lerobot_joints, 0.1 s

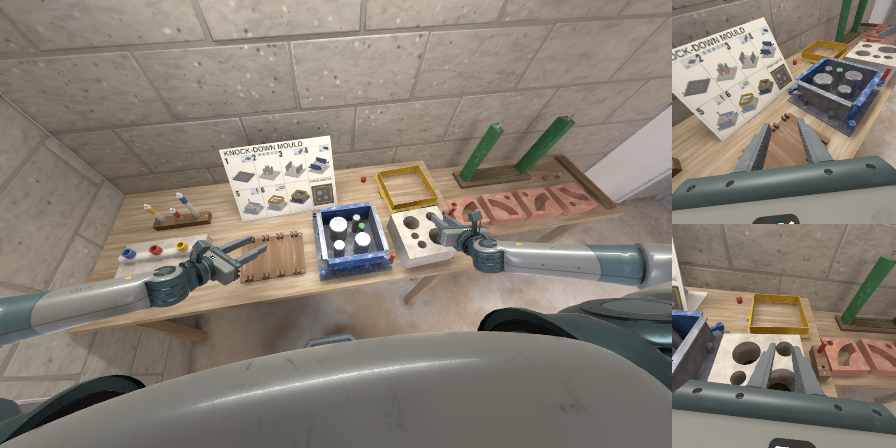R joints 24 76 -76 123 -23 -53 -74, 508 -446 954, 82 -8 -57, -10 -99 0, 31. L joints 48 66 -97 130 -13 -33 -106, 486 190 987, 62 -53 -58, -65 -76 0, 50. Torso joints 905. Base. Head -9 57. Camera 122 -11 1617, 53 -8 -84, -15 -99 0
{"right_j1.pos": 23.9, "right_j2.pos": 75.8, "right_j3.pos": -76.5, "right_j4.pos": 122.9, "right_j5.pos": -23.0, "right_j6.pos": -52.9, "right_j7.pos": -74.1, "right_grip.pos": 24, "left_j1.pos": 47.6, "left_j2.pos": 65.6, "left_j3.pos": -97.2, "left_j4.pos": 130.2, "left_j5.pos": -12.7, "left_j6.pos": -33.3, "left_j7.pos": -106.0, "left_grip.pos": 39, "t1.pos": 905.3, "forward.pos": 0.0, "left.pos": 0.0, "turn_left.pos": 0.0, "pan.pos": -8.7, "tilt.pos": 57.2}

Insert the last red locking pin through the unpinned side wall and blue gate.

{"right_j1.pos": 25.2, "right_j2.pos": 73.2, "right_j3.pos": -74.2, "right_j4.pos": 120.0, "right_j5.pos": -15.9, "right_j6.pos": -61.3, "right_j7.pos": -72.4, "right_grip.pos": 24, "left_j1.pos": 47.6, "left_j2.pos": 65.6, "left_j3.pos": -97.2, "left_j4.pos": 130.2, "left_j5.pos": -12.7, "left_j6.pos": -33.3, "left_j7.pos": -106.0, "left_grip.pos": 39, "t1.pos": 905.3, "forward.pos": 0.0, "left.pos": 0.0, "turn_left.pos": 0.0, "pan.pos": -8.6, "tilt.pos": 57.1}
